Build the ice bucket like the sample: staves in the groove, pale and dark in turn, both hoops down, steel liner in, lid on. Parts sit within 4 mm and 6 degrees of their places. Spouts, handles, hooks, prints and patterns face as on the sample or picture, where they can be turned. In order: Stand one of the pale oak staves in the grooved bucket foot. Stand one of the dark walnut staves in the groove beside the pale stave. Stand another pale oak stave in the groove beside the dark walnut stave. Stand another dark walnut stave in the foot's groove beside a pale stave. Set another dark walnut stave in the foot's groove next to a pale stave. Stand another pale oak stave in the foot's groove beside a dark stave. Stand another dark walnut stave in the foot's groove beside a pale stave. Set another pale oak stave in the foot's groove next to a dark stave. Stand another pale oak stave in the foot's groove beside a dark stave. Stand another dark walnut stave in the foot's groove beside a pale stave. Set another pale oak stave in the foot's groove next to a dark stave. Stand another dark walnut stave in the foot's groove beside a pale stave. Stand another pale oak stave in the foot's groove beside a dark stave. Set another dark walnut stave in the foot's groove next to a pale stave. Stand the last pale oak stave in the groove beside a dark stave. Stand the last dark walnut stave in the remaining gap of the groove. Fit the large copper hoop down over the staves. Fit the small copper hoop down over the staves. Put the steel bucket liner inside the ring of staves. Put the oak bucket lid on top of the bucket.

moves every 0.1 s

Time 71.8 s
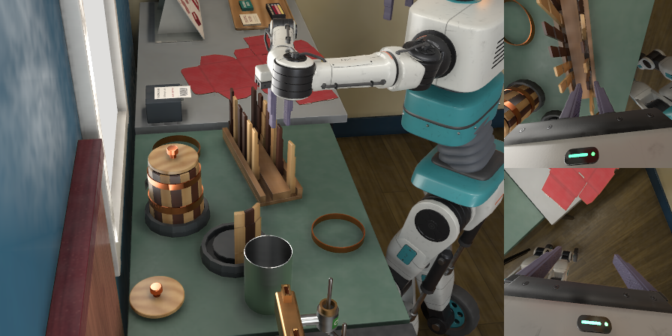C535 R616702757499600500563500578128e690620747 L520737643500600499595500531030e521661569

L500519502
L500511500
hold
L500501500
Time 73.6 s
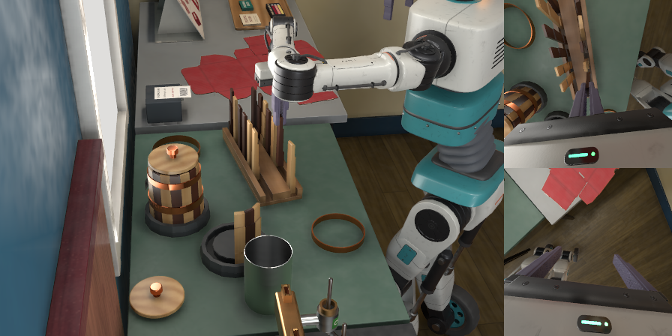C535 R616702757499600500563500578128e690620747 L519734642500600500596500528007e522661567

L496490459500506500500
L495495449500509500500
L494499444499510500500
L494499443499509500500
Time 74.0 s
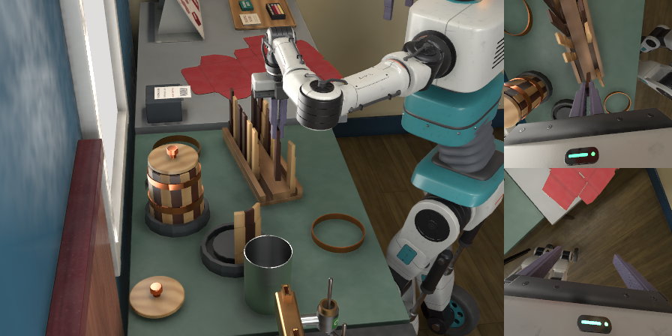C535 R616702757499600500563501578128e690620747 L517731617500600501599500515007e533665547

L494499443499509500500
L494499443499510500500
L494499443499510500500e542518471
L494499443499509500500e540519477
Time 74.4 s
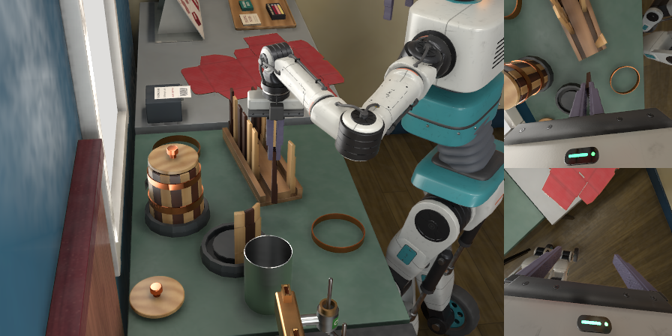C535 R616702757499600500563501578128e690620747 L514730592500600501600500500007e552672530

L493501444499509500500e537516482
L492502444499510500500e534512486
L492503448499509500500e528509490
L493503456499508500500
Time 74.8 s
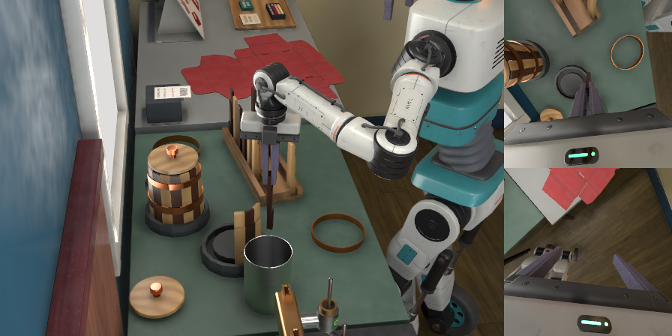C535 R616702757499600500563501578128e690620747 L510731569500600501599500487007e567679524

L494503467498506501500
L496502479499504501500e509495497
L497501489e504492498
hold
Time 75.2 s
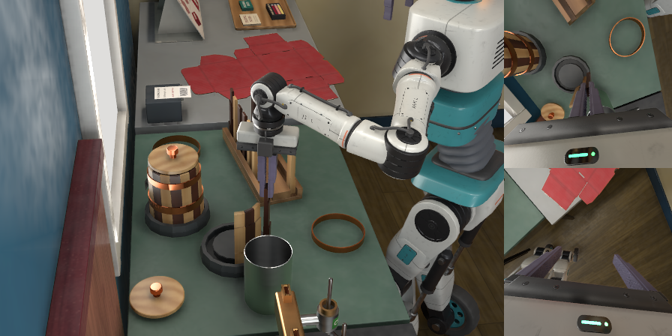C535 R616702757499600500563500578128e690620747 L509732560500600500598500482007e572677522

hold
hold
hold
L497504500
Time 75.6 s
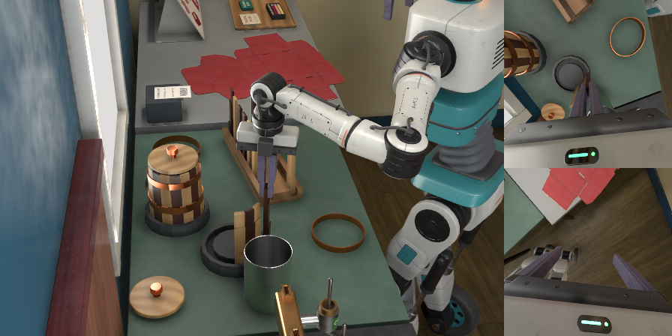C535 R616702757499600500563500578128e690620747 L508732561500600500598500482007e572677522

L493507501
L490509502
L491509501
L495508501
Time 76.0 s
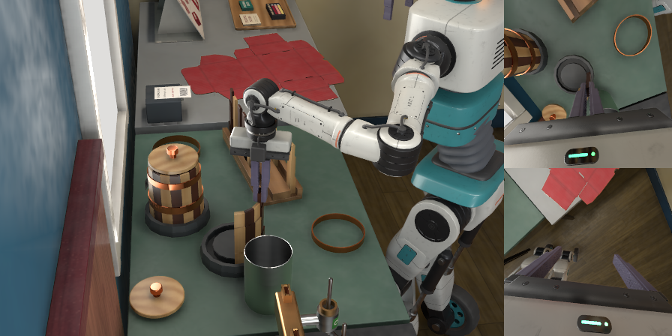C535 R616702757499600500563500578128e690620747 L505736561500600500598500482007e569676523

L498508500
L500509500
L501511500
L500510500
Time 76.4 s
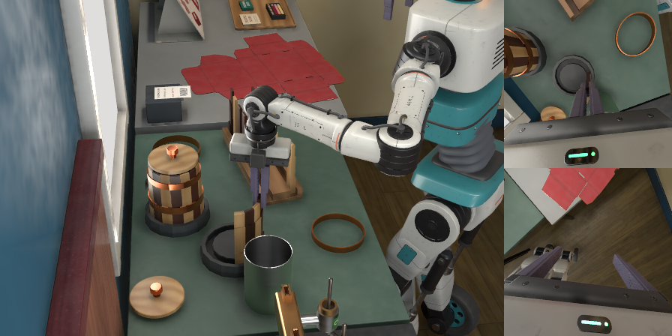C535 R616702757499600500563500578128e690620747 L505741561500600500598500482007e569676523

L499507500
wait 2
L500500500
hold
L500500500500500500523
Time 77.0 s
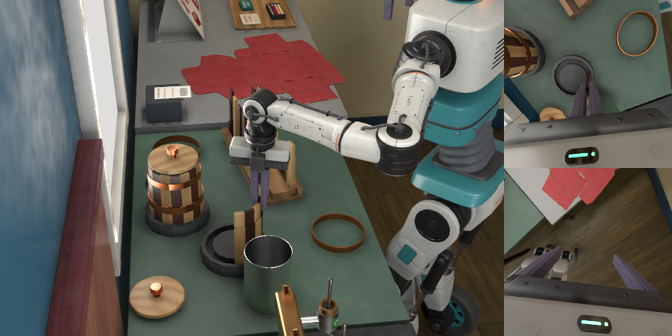C535 R616702757499600500563500578128e690620747 L505742561500600500598500482007e569676523

hold
hold
hold
hold
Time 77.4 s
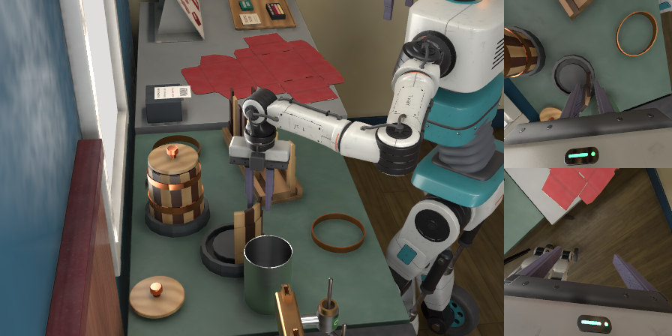C535 R616702757499600500563500578128e690620747 L505742561500600500598500482030e569676523

hold
L500499500
L500494500
L500487502
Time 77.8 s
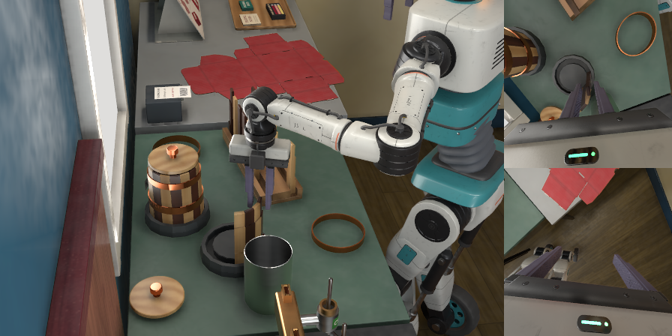C535 R616702757499600500563500578128e690620747 L505740561500600500598500482030e569676523

L500477508500499500500e495504502
L500471517500498500500e489503504
L500480535500496500500
L501493552500494500500
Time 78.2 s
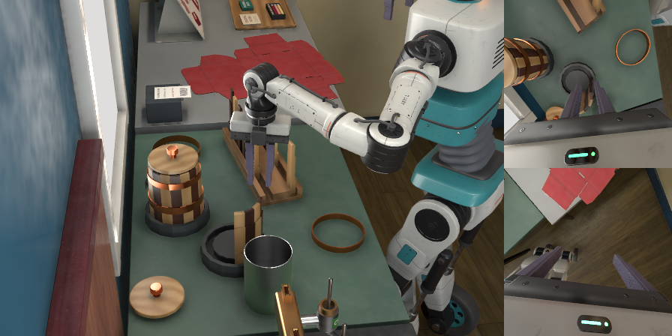C535 R616702757499600500563500578128e690620747 L505731573499600500599501487030e564675525

L501499559500493500500
L501500560500493500500
L501500561500494500500
L501501561501494499500
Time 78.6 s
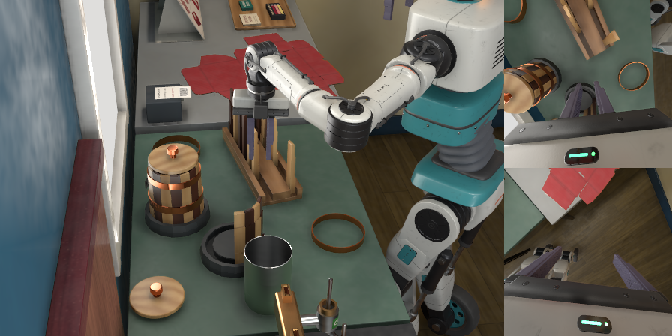C535 R616702757499600500563500578128e690620747 L506731600499600499600501496030e547670534

L501500560501493499500
L501500559501493500500
L500500561501493501500
L500500561501493500500e468486547
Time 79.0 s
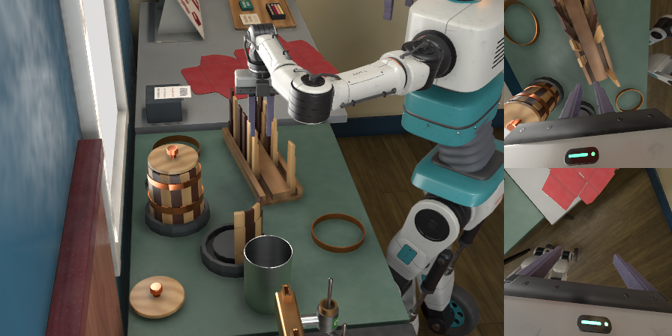C535 R616702757499600500563500578128e690620747 L506731626500600499600500507030e529665552

L501500560501493500500
L501499560501493500500
L501500560501494500500
L500500560501494500500
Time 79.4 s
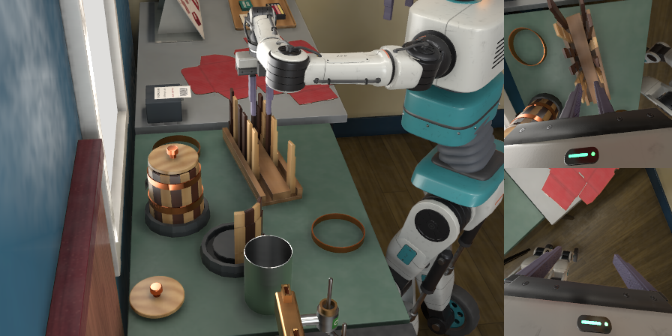C535 R616702757499600500563500578128e690620747 L507731653500600499598500517030e519660576

L501500560501494501500
L501500560501494501500e495495556
L500503557501494500500
L500508552501494500500
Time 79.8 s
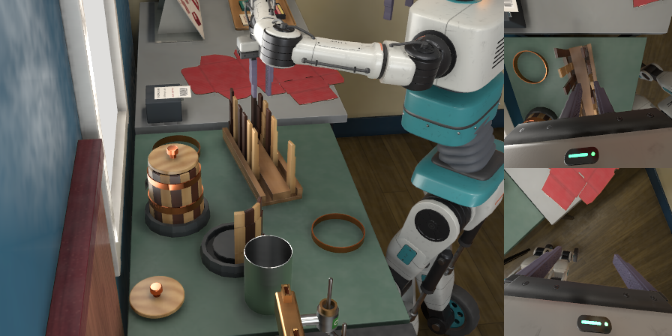C535 R616702757499600500563500578128e690620747 L508732679501600500596499527030e516659602

L500518535500496501500
L499525518501498501500
L499523506
L499516501
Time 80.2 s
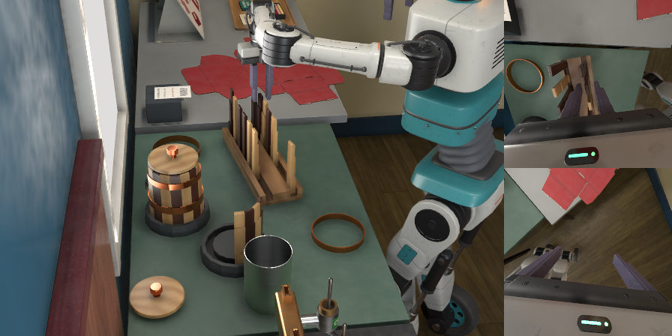C535 R616702757499600500563500578128e690620747 L508741686500600500595500530030e517664612

L499508500
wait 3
L500500500
L500500500500500500470
hold
hold
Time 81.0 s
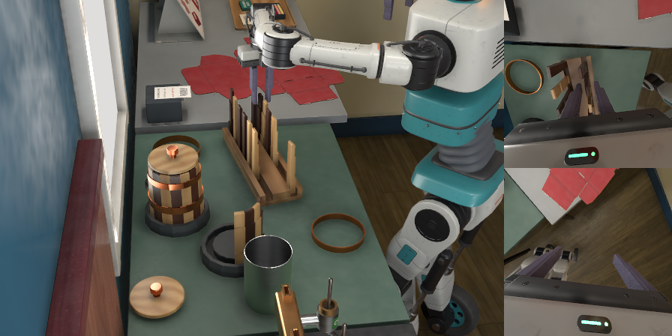C535 R616702757499600500563500578128e690620747 L508742686500600500596500530030e517665612

hold
hold
hold
L500499500
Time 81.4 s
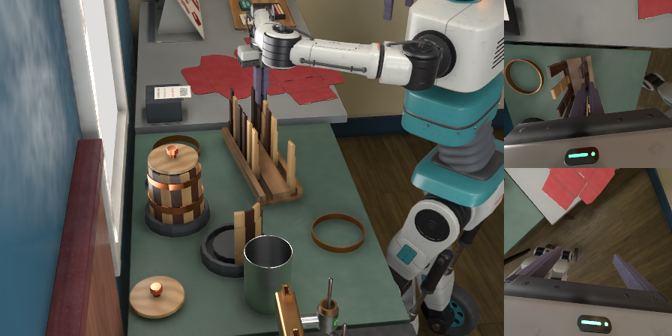C535 R616702757499600500563500578128e690620747 L508742686500600500596500530007e517665612

L500493500
L500486500
L501479500e501486499
L502476500499499500500e502484500
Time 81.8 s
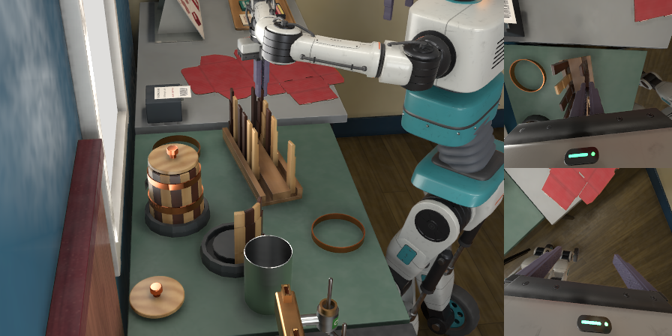C535 R616702757499600500563500578128e690620747 L508735686500600501595500530007e517662612

L505481499499496500500e501491499
L510490497500493500500e500494496
L517496494500489500500e499496492
L522498492500485500500
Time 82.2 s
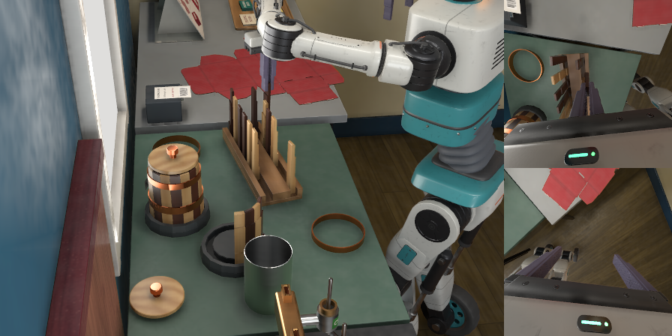C535 R616702757499600500563500578128e690621747 L514731684499600500590501543007e517658610

L520498489500483499500
L517495484500482499500
L516491475500478499500
L516488466500473500500
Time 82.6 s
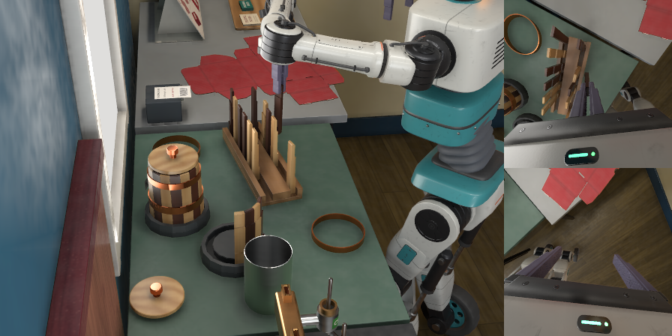C535 R616702757499600500563500578128e690620747 L521728675499600501573500569007e517657602

L518485457500468499500e502490460
L519484453499465499500e504490456
L517486458499468499500e506492461
L514488466499475499500e506497468
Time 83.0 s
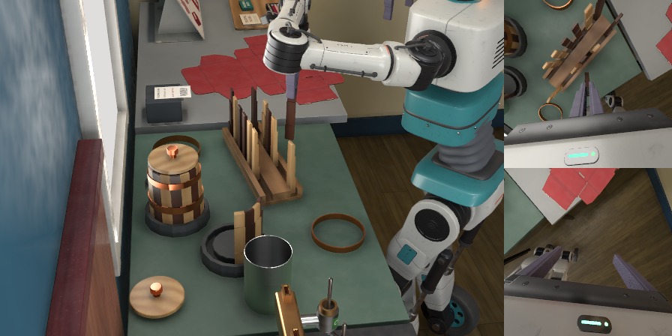C535 R616702757499600500563500578128e690620747 L529722657499600501533500595007e518653584

L508492472499482499500e506500474
L500495475499489499500
L489498471499495500500
L481499465500498500500
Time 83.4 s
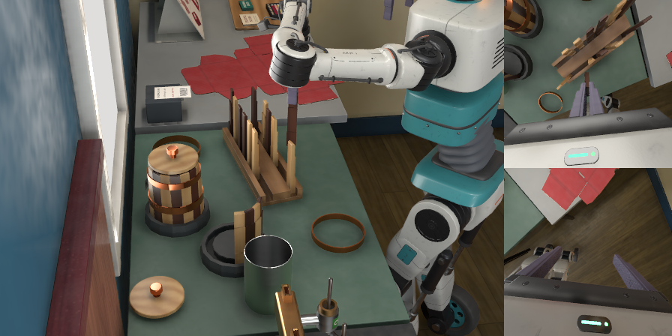C535 R616702757499600500563501578128e690620747 L527720644500600500518500598007e521654571

L474500456
L469500450
L468500447
L467500446
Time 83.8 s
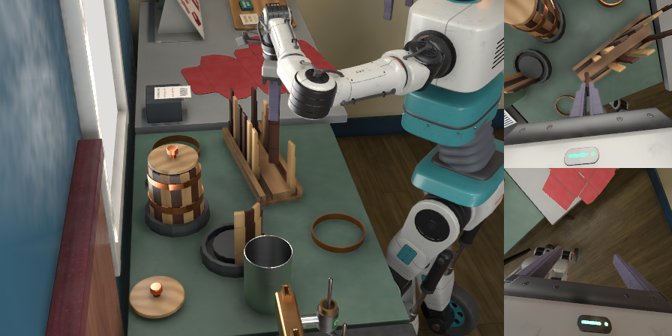C535 R616702757499600500563501578128e690620747 L513720622500600501518499598007e530661551

L467500446
L469500447
L472502450
L475505451
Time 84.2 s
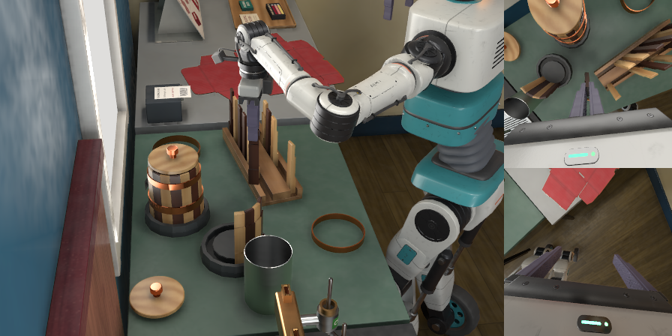C535 R616702757499600500563501578128e690620747 L500721599501600501518499598007e541667539

L477509448
L477511444e520511486
L477511442e517510489
L478511444e515510491
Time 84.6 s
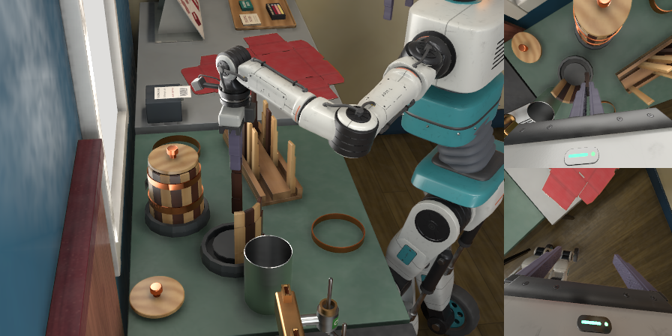C535 R616702757499600500563501578128e690621747 L491725578501600501518499598007e549672532

L479510448
L482510454
L488508463
L494505471
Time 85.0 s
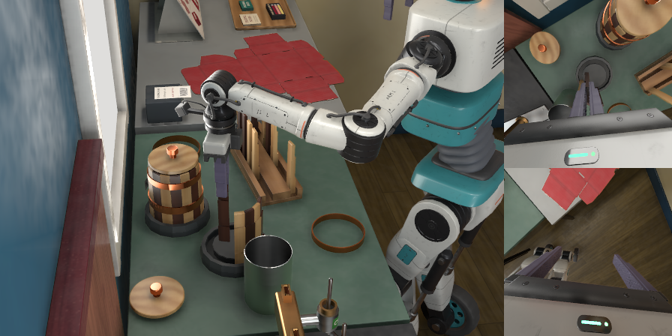C535 R616702757499600500563500578128e690620747 L483729556500600501518499598007e553673530

L501505475
L506505477
L506504480
L505504485499500500500
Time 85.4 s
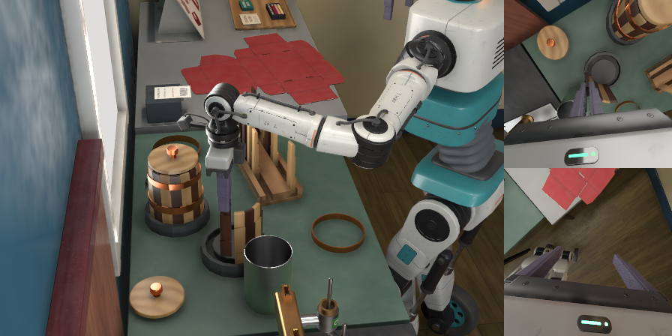C535 R616702757499600500563500578128e690620747 L485731546500600500518500598007e557675528

L503502492
hold
hold
hold
L501504505
